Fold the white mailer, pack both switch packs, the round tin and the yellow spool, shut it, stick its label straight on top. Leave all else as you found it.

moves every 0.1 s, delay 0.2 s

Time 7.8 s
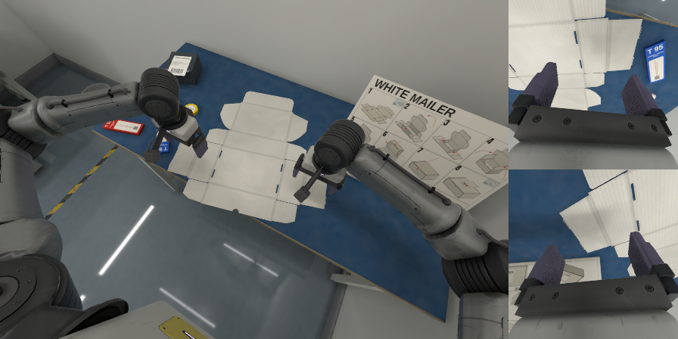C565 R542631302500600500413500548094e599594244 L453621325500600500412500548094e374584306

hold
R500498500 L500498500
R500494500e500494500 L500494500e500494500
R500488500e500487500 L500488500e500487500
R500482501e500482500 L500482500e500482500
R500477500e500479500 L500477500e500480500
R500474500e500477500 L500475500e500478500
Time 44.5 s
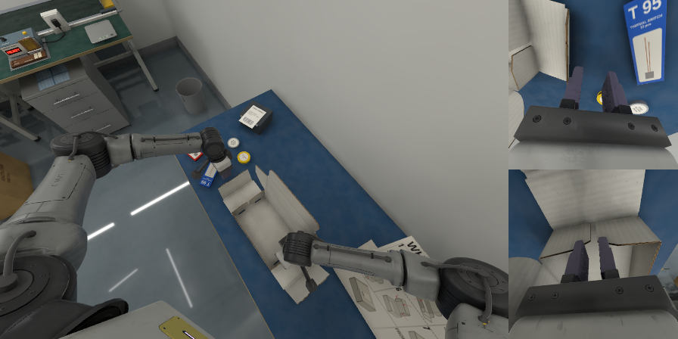C565 R529689258500600500419500441019e600607236 L469685333511598484442519579030e395610310

hold
hold
hold
L507520490501500500500
L515537479502500501500
L521532470504500503500
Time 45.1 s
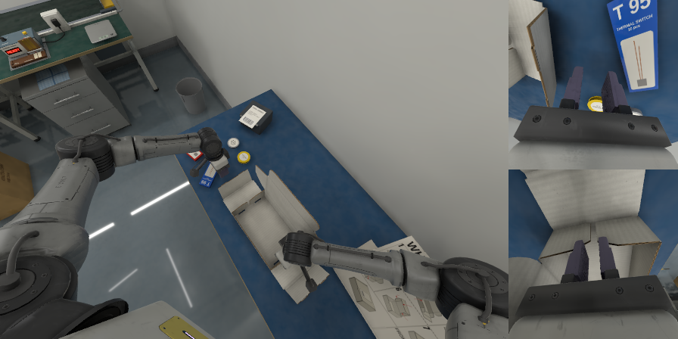C565 R529689258500600500419500441019e600607236 L467691336512598483442521579030e396612309

L521516470506500504500
L514503480503500502500
L507496489498500499500
L507488490494500496500
L506482490492500494500
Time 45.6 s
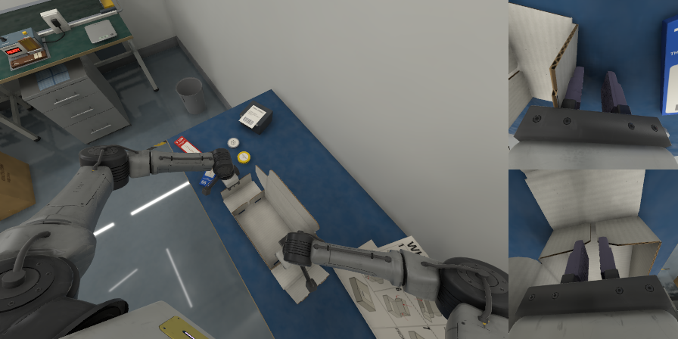C565 R529689258500600500419500441019e600607236 L476702325508599489442513580029e403620307

L504487493494500495500
L502495496
hold
hold
L504491493494500496516
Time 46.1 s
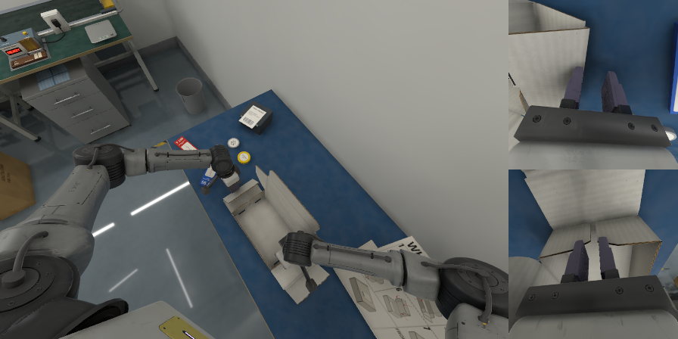C565 R529689258500600500419500441019e600607236 L478696321514597481443524578030e400618307

L509482486489500492520
L514480479489500492500e497496502
Re498501502 L518482475492500494518
L520489473497500498500
L520496472501500501500
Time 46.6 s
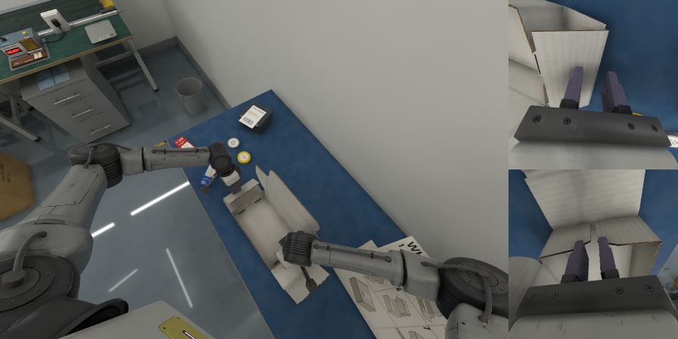C565 R529689258500600500419500441019e600607236 L481690316522593470445538575033e399617307

L520504471505500504491
L519509473509500507482
L514513480512500509500
L507515491513500510486
L501516498513500510500
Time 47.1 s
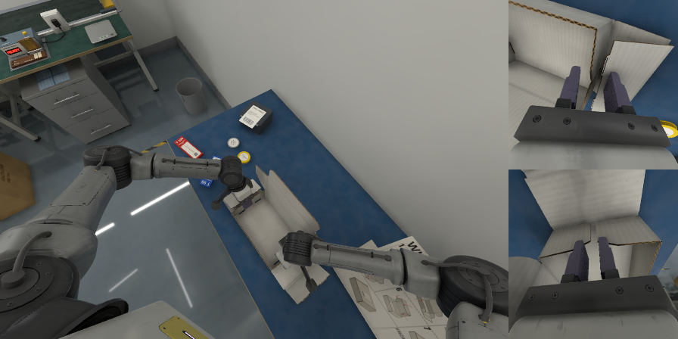C565 R529688258500600500419500441019e600606237 L492689302519595474444532577032e406621307

L499516501513500509487
L497515503510500507500
L496513505507500505500
L495512503
L497507503
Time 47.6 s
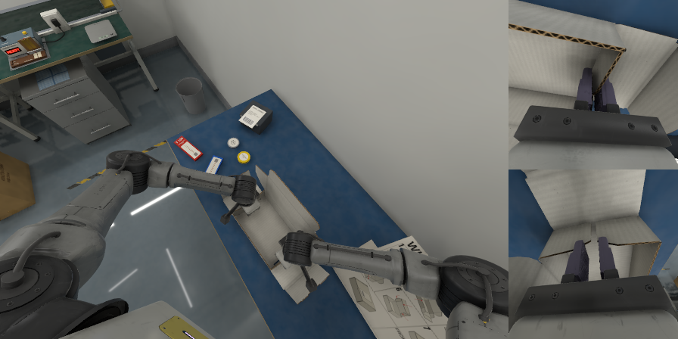C565 R529689258500600500419500441018e600606237 L494696300503600496441505581008e415626306

hold
hold
L499500500
hold
hold
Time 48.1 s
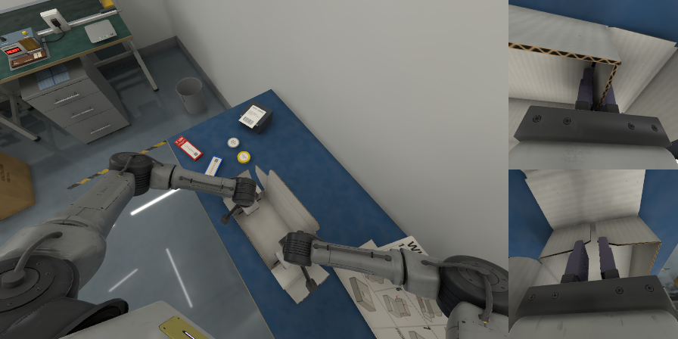C565 R529688258500600500419500441019e600606237 L492700302500600500441500581007e415627306

R500506499501500499505 L500487500500500500523
R500505499502500498500 L500473500
R500505499502500497500 L499462502e493483511
R500505499502500497500 L497457503499500499500
R500505499502500497500 L490462512497500498500
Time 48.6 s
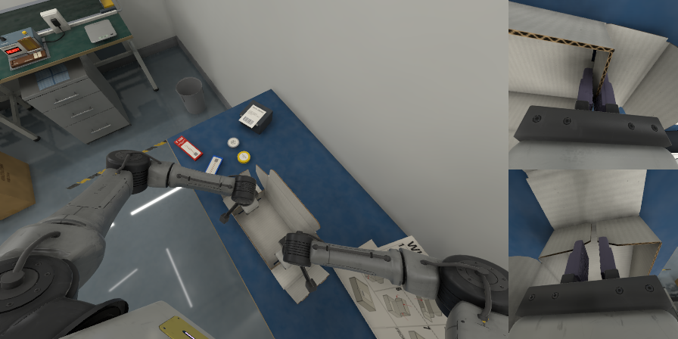C565 R529688258502600501419502441019e599607237 L492694302500600500441500581007e414625307

R500506499502500498500 L482473522496500498500
R500506499501500499500 L476486532495500497500
L474496536494500496500
L472501538495500496500
L472503538495500496500
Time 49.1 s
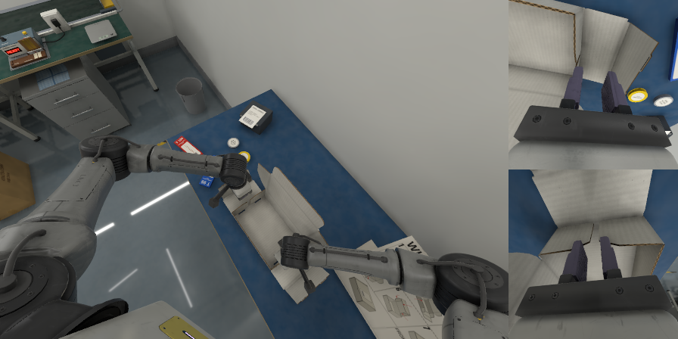C565 R530688258506600505419508441023e598607238 L485678311504600495441507581030e404614311

L474513535495500497500
L477523530496500497500
L484527521497500498500
L489524513498500499500
L495515506
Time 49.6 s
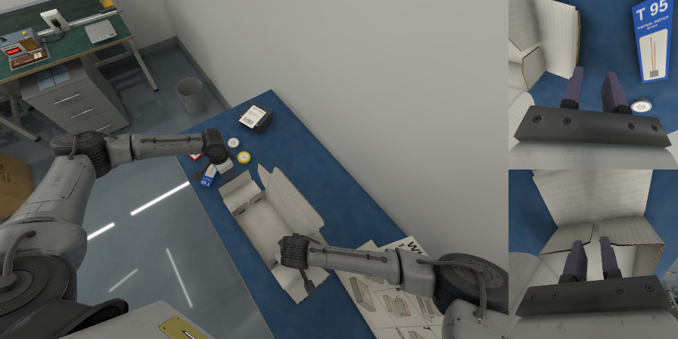C565 R530688258506600505419508441023e598607238 L471683331511598485442519579030e395610310

hold
hold
hold
L506519490499500499500e507508499
L513536481e514518496
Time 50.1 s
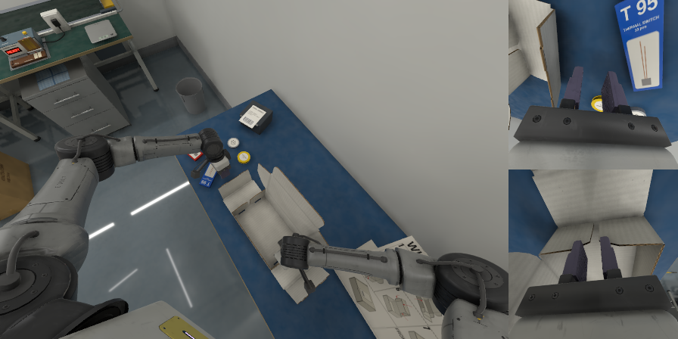C565 R530688258506600505419508441023e598607238 L468689334512598483442521579030e396612309

L518531474498500498500e514518495
L518515475
L511503483
L507497489499500499508
L508490488497500498500
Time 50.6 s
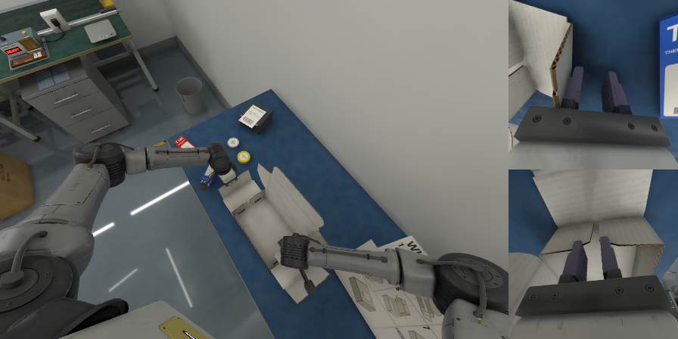C565 R530688258506600504419508441023e598607238 L475701325514597481443524579029e401618307

L509483486496501497517
L509480486494501495500
L510481485492500494500
L508489487494500496500
hold
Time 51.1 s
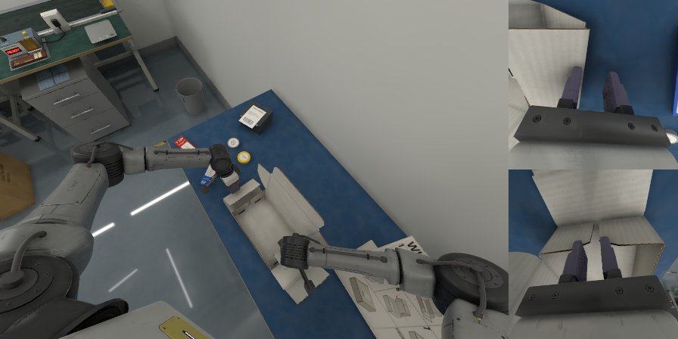C565 R530688258506600505419508441023e598607238 L479694320518596476444530577038e400617307

hold
L500500499
hold
hold
L502502498493500495500
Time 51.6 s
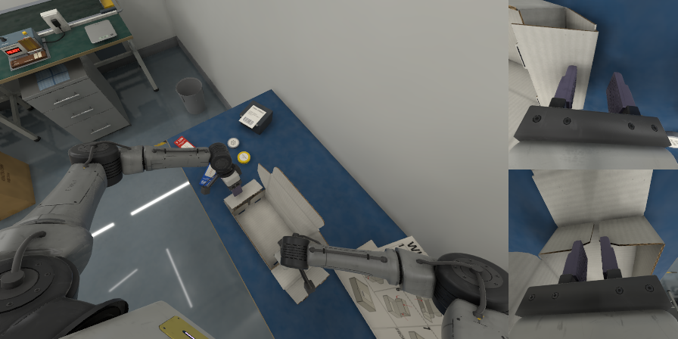C565 R530688258506600505419508441023e598607238 L481691317521593471445535576045e399617307

L503503496486500490500
L504503494484500488500
L504502493485500488500
L504502494484500488500
L504501494484500489500
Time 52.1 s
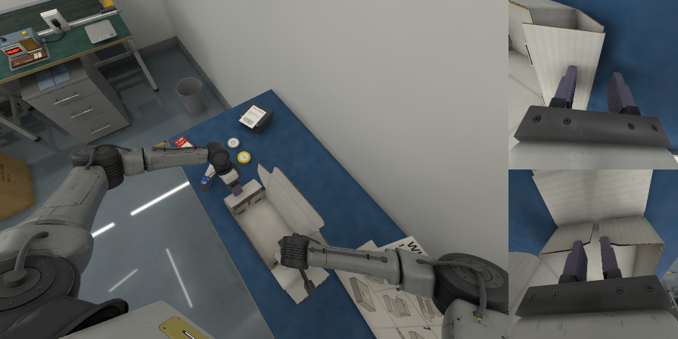C565 R530688258506600505419508441023e598607238 L482692316531585457450553568045e399619306

L506498491484500489500
L508495488486500489500
L509494486491500493500
L509494486
L506496490
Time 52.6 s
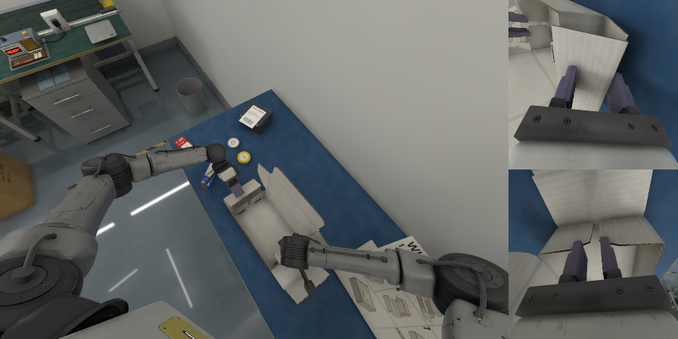C565 R530688258506600505419508441023e598607238 L484691313546563437463578551046e402626302

hold
hold
hold
L504498494505500505500
L508496489511500509500
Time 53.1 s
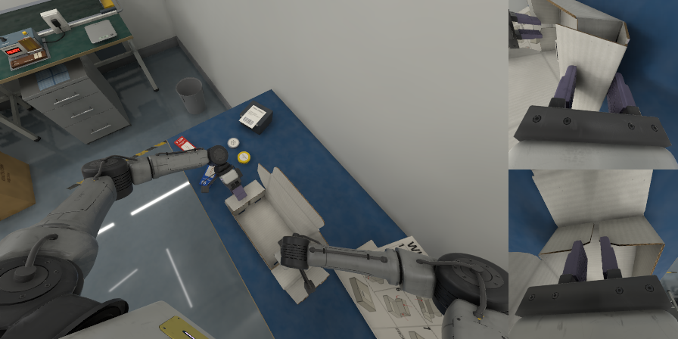C565 R530688258506600505419508441023e598607238 L487689309549557434467582547046e402626301

L509496486514501510500
L510498485514500510500e501489510
L510500485514500510500
L509502487515500511496
L506505490515500511500
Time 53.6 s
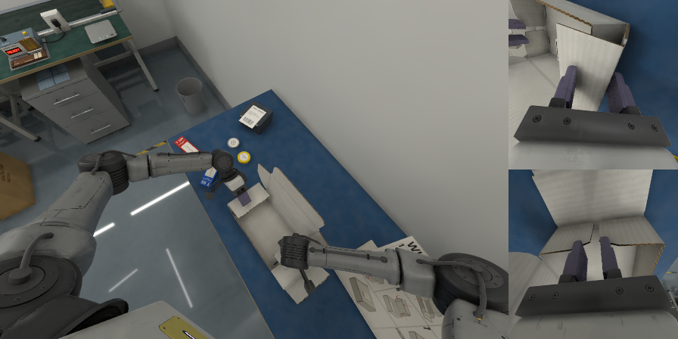C565 R530688258506600505419508441023e598607238 L491687304539575447456566561046e401622304

L503507494515500510489
L502508496515500511500
L503510496515500511486
L502512497514501511500
L502514496513501510490
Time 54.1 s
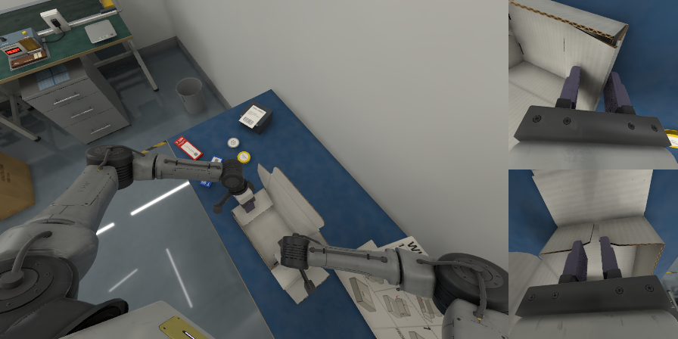C565 R530688258506600505419508441023e598607238 L494689300524592469446539574036e406621308

L501515497511500508500
L502517495509501506490
L500519497507501505490
L500521497504500504492
L499520498
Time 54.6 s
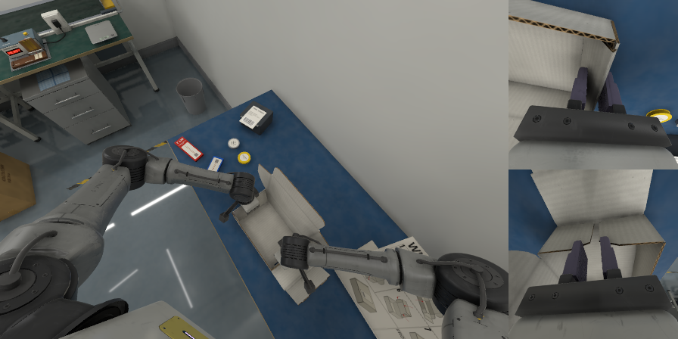C565 R530688259506600505419508441023e598607237 L493694301504600496441505581017e414623308

L498516498
L497511498
hold
hold
L498506497500501501500
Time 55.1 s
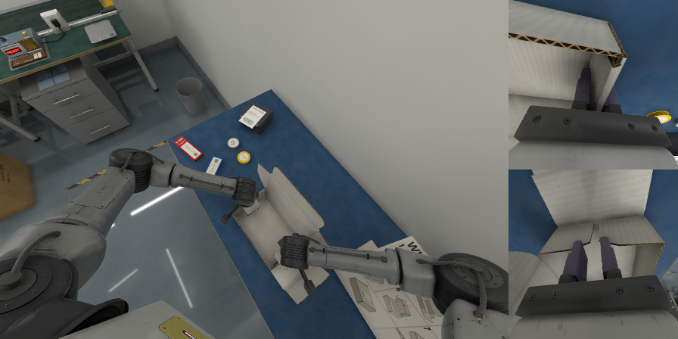C565 R530688259506600505419508441023e598607238 L493699302501600500441500581011e416625307

hold
hold
hold
hold
hold
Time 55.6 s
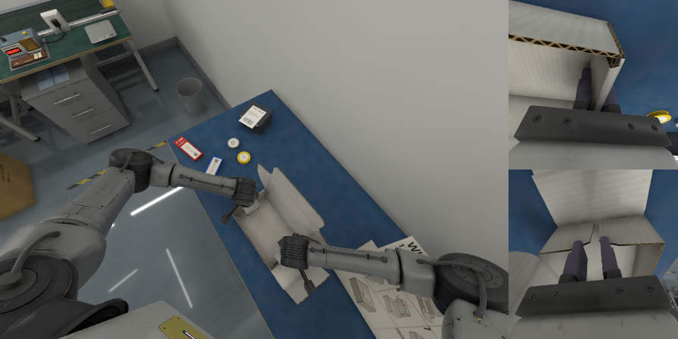C565 R530688258506600505419508441023e598607238 L493699302501600501441500581010e416625307

hold
hold
hold
hold
hold
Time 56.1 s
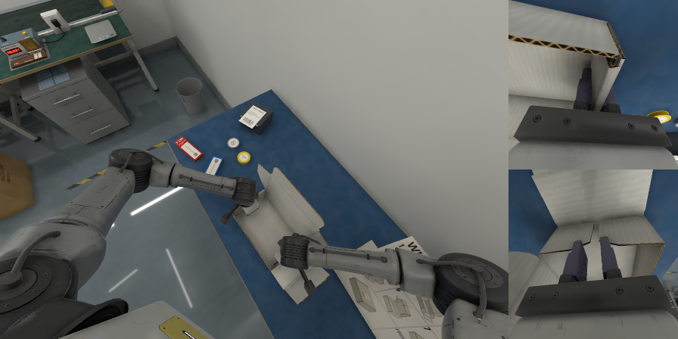C565 R530688258506600505419508441022e598607238 L493699302501600501441500581010e416625307

L498510496499500501500
L498514496500500501505
L497515498503500503500
L495514500506500506500
L495515501505500505500
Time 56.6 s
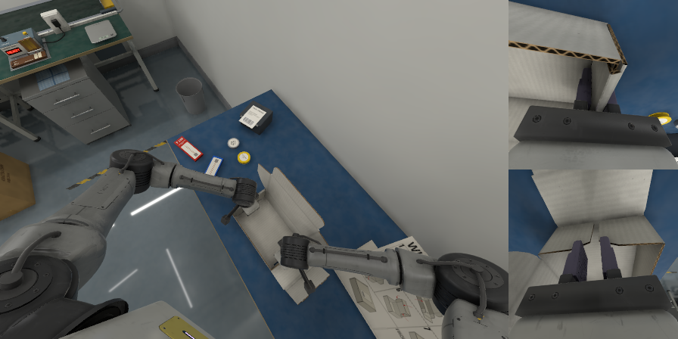C565 R530688258506600505419508441022e598607238 L493700302501600501441499581010e416626307

R501504496 L495515501504500504510
R502497492500503503500 L495514501505500504500
R503488487500508507508 L495514501506500505500
R505484483500512508500 L496515500505500503500
R508485482500515507500 L496516500503500502507
